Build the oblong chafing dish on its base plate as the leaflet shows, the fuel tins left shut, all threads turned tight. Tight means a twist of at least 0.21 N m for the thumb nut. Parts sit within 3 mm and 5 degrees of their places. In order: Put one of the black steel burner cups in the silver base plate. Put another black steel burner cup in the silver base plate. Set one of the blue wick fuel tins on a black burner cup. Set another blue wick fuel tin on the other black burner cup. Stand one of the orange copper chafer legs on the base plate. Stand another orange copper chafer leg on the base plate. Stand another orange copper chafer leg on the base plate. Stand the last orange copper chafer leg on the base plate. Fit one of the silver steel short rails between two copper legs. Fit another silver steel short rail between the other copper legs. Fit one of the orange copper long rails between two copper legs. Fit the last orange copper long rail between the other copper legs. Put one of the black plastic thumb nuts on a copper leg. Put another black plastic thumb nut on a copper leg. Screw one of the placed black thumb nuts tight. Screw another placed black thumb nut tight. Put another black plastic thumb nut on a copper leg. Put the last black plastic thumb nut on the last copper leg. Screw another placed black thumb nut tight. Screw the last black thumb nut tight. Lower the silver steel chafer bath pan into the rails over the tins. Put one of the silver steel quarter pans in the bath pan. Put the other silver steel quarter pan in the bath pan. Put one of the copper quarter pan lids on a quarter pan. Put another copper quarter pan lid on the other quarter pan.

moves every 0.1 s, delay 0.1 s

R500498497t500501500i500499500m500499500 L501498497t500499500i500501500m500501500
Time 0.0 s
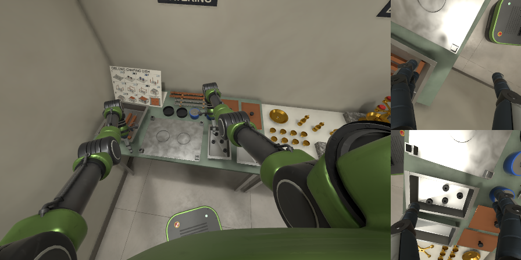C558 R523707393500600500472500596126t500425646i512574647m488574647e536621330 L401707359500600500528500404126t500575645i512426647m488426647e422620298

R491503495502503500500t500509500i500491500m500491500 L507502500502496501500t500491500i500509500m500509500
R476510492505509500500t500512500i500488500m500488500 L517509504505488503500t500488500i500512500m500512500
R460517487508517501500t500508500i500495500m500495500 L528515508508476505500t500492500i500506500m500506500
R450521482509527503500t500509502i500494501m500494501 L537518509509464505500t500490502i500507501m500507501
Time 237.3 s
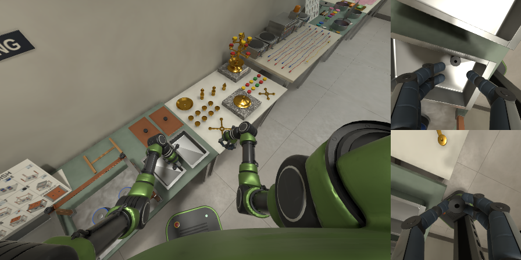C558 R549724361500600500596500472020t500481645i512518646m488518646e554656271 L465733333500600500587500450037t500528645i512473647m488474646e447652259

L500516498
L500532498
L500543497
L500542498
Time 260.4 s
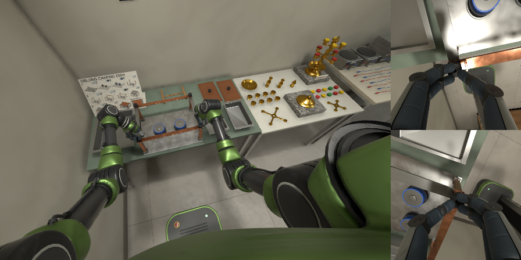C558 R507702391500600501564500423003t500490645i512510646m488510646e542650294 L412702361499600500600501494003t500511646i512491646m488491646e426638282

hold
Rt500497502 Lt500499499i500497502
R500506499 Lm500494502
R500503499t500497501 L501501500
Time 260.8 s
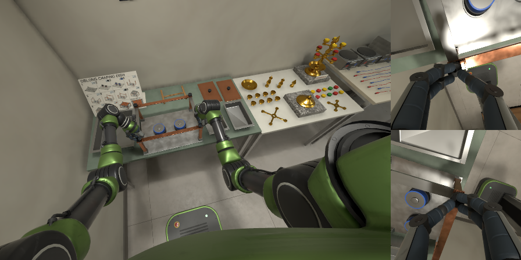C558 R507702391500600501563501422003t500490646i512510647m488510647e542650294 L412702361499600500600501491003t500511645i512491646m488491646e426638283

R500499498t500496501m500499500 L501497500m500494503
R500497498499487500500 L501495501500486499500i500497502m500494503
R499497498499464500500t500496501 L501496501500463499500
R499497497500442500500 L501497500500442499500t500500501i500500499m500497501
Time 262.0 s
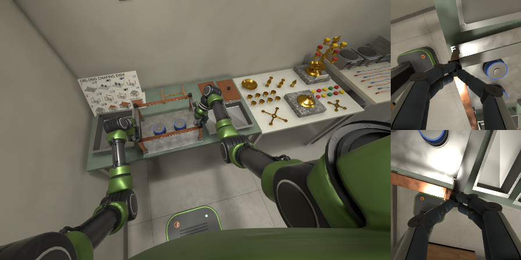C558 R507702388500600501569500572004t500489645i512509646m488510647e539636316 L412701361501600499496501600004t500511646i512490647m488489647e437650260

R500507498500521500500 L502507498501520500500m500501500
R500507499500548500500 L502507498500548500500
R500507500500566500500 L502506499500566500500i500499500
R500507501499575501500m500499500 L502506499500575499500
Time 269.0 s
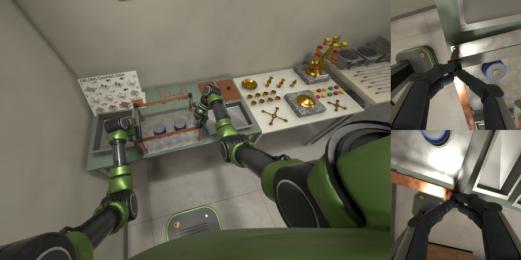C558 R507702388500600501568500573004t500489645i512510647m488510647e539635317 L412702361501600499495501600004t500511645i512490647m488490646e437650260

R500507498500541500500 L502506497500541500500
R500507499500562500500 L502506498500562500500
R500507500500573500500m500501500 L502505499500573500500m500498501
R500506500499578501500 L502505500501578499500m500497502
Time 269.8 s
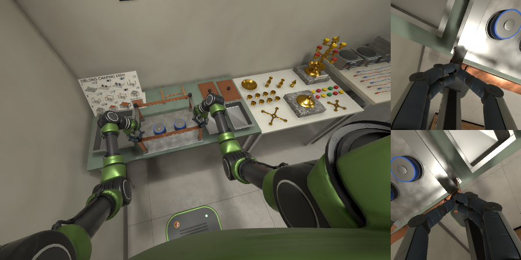C558 R507702391502600499584498446003t500490645i512510646m488510646e542648298 L412702362498600500597502523003t500511646i512491646m488492646e427642278

R499506500502538502500 L502505500500538497500i500498502m500495503
Rt500498502 Lm500494503
Li500497502
Ri500501501
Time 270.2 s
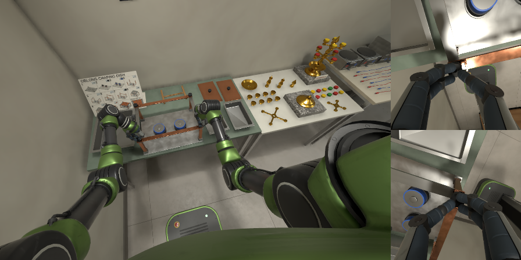C558 R506702391500600501563501422002t500491645i512510646m488511646e542650294 L412702361499600501600501492003t500511646i512491646m488492646e426638283

R500506499t500497502 Lm500493503
Li500496503
R500505499t500496501 L502503500m500492503
R500500499i500501500m500499500 L502499500
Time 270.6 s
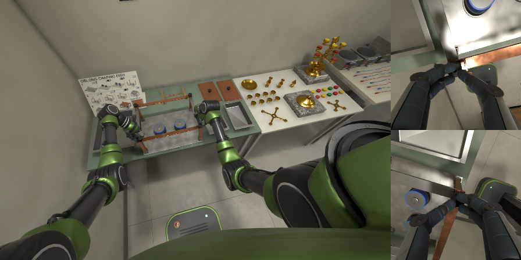C558 R506702391500600501563501422002t500491646i512510647m488511646e542650294 L412702361499600500600501491003t500511646i512491646m488492646e426638283

R500497499499494500500t500495501 L501496501500494499500i500495502
R500497498499473500500m500499501 L500496501500473499500
R500497498500450500500 L500496501500450500500
R500497497501433501500t500499500 L501497499500433499500i500500499
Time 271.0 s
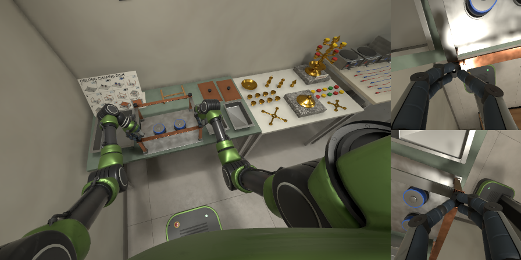C558 R507702389501600499574499433006t500487646i512511647m488509647e543649294 L412701361499600500600501507007t500511645i512488648m488486648e427640277

R500497497501425501500t500502499i500499500m500501500 L501497498500425499500i500502499m500499500
R500497497501422502500 L501498498501422499500m500503499
R499498499500421502500 L501498500501422499500i500502499m500505498
R499498499500423502500 L501499501502424500500
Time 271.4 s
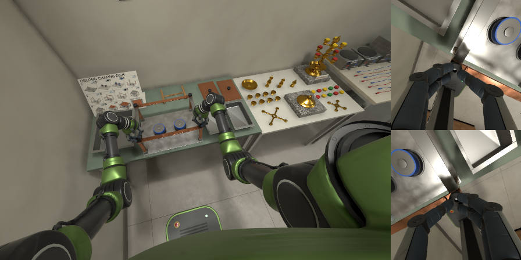C558 R507701388501600501600499508005t500488646i512510647m488509647e542643307 L412701361499600498563502578006t500511645i512489647m488486648e433648265

R499499499499428501500 L500500502502428500500m500503499
R499502498499447501500 L500504501502448500500
R499506497499472501500 L501508501502472500500
R500507498499507501500 L501508499501508500500
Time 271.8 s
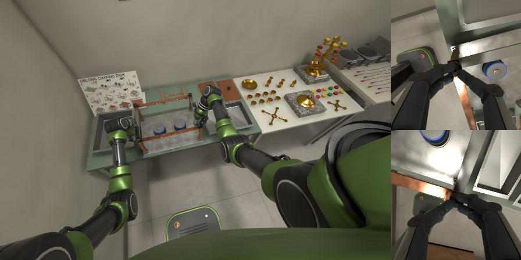C558 R507702388499600501567500574004t500489645i512510647m488509646e539635317 L412702361500600499493501600004t500511645i512490647m488489647e437650260

R500507498500538500500 L502507498500538500500m500501500
R500507499500561500500 L502507498500560500500
R500507500499573500500 L502506499500572499500
R500506500499578501500t500500501i500501500 L502506499501578499500i500499501
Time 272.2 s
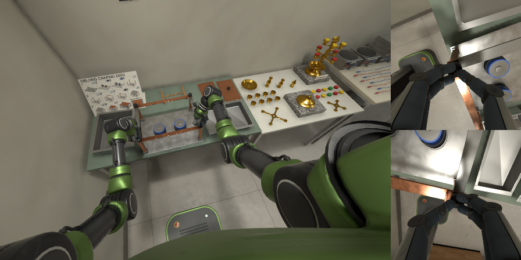C558 R506702390501600501595499532003t500489645i512510646m488509646e541641311 L412703362499600499542502591003t500512646i512491646m488492646e433649265

R500506500499580501500m500501500 L502506499501581498500m500498501
R500506500500580501500 L502506499501581498500
R500506500501579501500 L502506499500579498500i500498502m500497502
R500503500502564501500m500501501 L502502499500563497500
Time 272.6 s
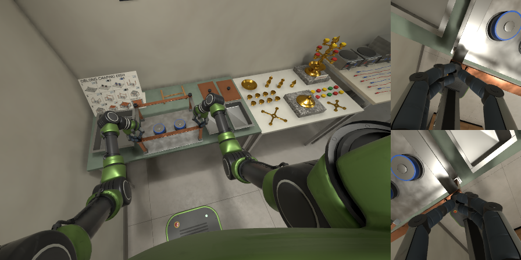C558 R506702390501600499590499457003t500490645i512510646m488510646e542648298 L412703362498600500593502535003t500512646i512491646m488491646e427642277

R499498500502540501500t500498502m500500501 L502496499500540497500
R499496500501505501500 L502494500500505498500
R499496499500470501500t500497501 L501495501500471499500m500497502
R500497497500444501500t500497501 L501496500500445499500m500499500
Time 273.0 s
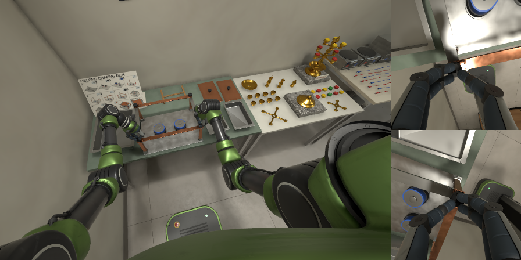C558 R507702389501600499573499432004t500489646i512510646m488510647e543649293 L413702360499600500600501506005t500511645i512489648m488489647e427639278

R500497496501430501500t500499500 L501496499500430499500i500500499m500501499
R500497497501424501500 L501497498500424499500i500501499
R499497498501421502500t500501499m500500499 L501498499501422499500
R500498499500422502500 L501499500501422499500
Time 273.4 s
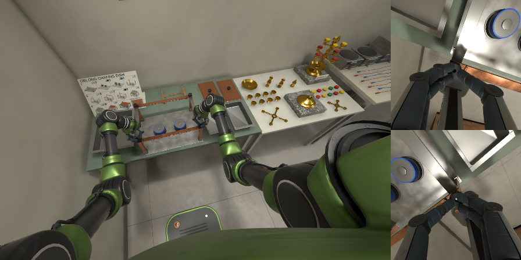C558 R507701388502600500600498506005t500488646i512510646m488510647e542644305 L412701361500600498565502576004t500511645i512490647m488490647e432647267

R500498499500424502500 L500499501502424500500
R499500499499434502500 L500501502502434500500
R499504498499456501500 L500506501502457500500
R499507497499486501500 L501509500502486500500
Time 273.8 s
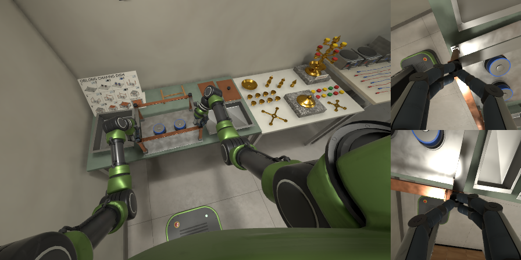C558 R507702388500600501573500568004t500489645i512510646m488510646e539636316 L412702361501600499501501600004t500511645i512490647m488490647e437650260

R500506498500521500500 L502508499501521500500
R500506499500548500500 L502507498500548500500
R500506500500566500500m500500501 L502506498500566500500
R500506500499575500500t500498501i500500501 L502506499500575499500
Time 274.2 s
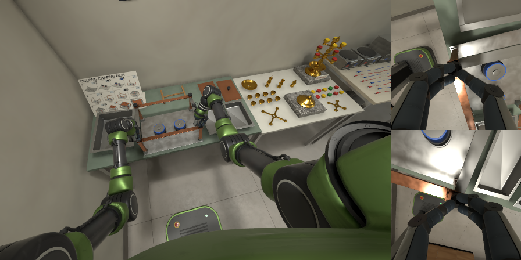C558 R506702390500600501590499543002t500490644i512510646m488510646e540640313 L412703362499600499531501595003t500512646i512491646m488492645e434649264

R500506500499579501500 L502506499501579499500t500499500m500497502
R500506500500581501500t500498502m500501501 L502506499501581498500
R500506500500580501500t500498502 L501506499501580498500i500499502
R500506500501575501500m500502501 L501505499500575498500m500496502
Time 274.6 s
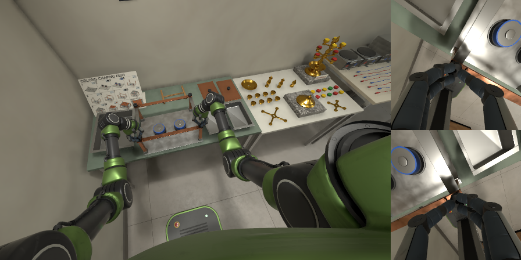C558 R506702390501600500595499469002t500490645i512509646m488509646e542647300 L412703362498600500588502548003t500511646i512491646m488492646e428643275

R499506500501554502500t500497502 L502505499500554498500
R499506500502531501500i500502501 L502505500499532498500i500498502
L502505500499514498500m500495503
Li500497502m500494502
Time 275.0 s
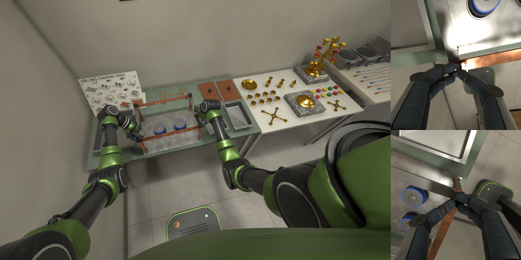C558 R507702391500600501564500423002t500490645i512509647m488510647e542650294 L412702361499600500600501492003t500512646i512491646m488492646e426638283

Rt500496502 Lt500499499
Rt500495502m500502501 Lm500494502
Lt500499499m500494503
Ri500502500 Lm500494503
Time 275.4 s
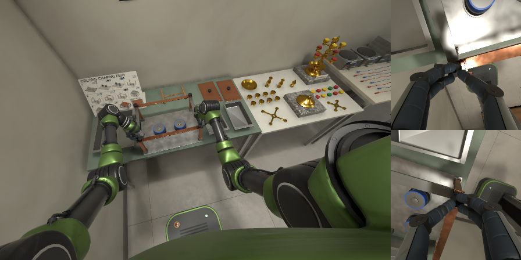C558 R506702391501600501563500422002t500491645i512509647m488510647e542650294 L412702361499600500600501491003t500511645i512491646m488491646e425637283

R500503499 L501503500i500496503
R500499499t500494501 L501498500m500493503
R500497498499488501500i500501500 L501495500500488499500
R500497498499466500500i500499500 L501496500500466499500
R500497497500444500500t500501500 L500497500501444499500t500500501i500496501
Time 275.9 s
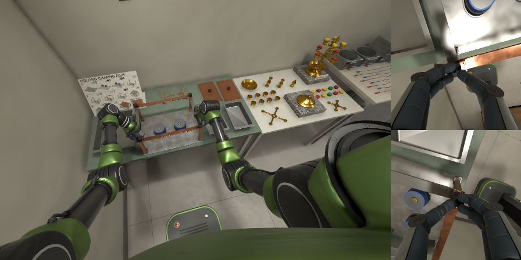C558 R507702389501600500572499430008t500485646i512511647m488510647e543649293 L412702361499600499600501504006t500511645i512489648m488486648e427639279

R500497497501430501500t500503499 L501497499501430499500i500498500
R500497497501424502500 L501498498501424499500m500500499
R499497498500421502500m500500499 L501498499501422499500i500502498m500502499
R499498499500422502500t500501500m500499499 L501498500501422499500m500504498
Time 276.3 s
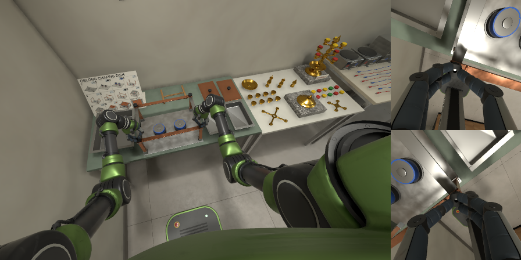C558 R507702388501600500600498504006t500488645i512510647m488511647e543645304 L412701361499600498566502575007t500511646i512488648m488486648e432647267

R499498499500424502500 L500499501502424499500i500502499m500504499
R499500498499432502500 L500500502502433500500
R499504498499454501500 L500505501503454500500i500501500
R500507498499482501500 L501509500502482500500
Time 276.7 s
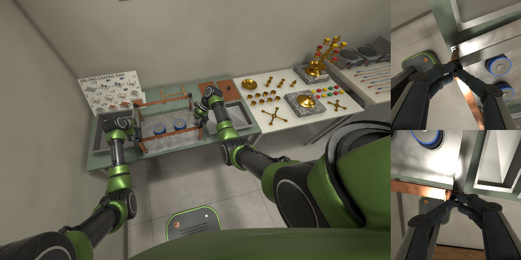C558 R507702388500600501570500572005t500489646i512510647m488511646e539636316 L412702361501600499497501600004t500511646i512490647m488489647e437650260

R500507498500517500500 L502509499501517500500
R501507499500545499500 L502508498500546500500
R500507500499565499500 L502507499500565500500
R500506501499575500500 L502507499500575499500t500499499
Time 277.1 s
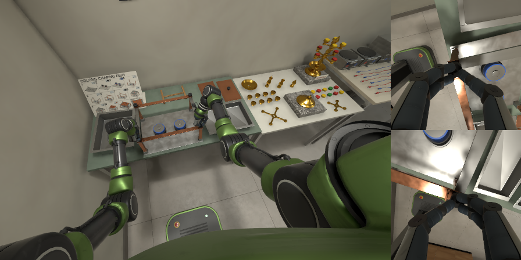C558 R506702390500600501589499546003t500490645i512509646m488510646e540639314 L412703362499600499529501596004t500512646i512491646m488491646e434649264

R500506501500580501500 L502507499500579499500
R501506501500581501500 L502507499501581499500i500499501
R501506500501580501500i500501500m500500501 L502506499501580498500
R501506500501576501500 L502505499500576497500i500498501m500497501
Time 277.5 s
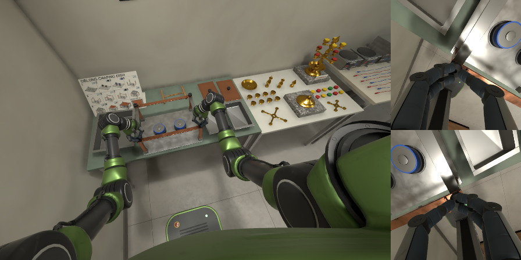C558 R506702390501600500592499461003t500490645i512509646m488510646e542647300 L412703362498600500592502540004t500512646i512491646m488492646e428643275

R500501500501556501500 L502501499500557497500t500498499
R499497500501531501500t500499502m500500501 L503495499500531497500m500497502
R499496499501494501500 L502494500500494498500i500498502m500497502
R499497498501462501500 L502495500500462499500t500498500m500497502
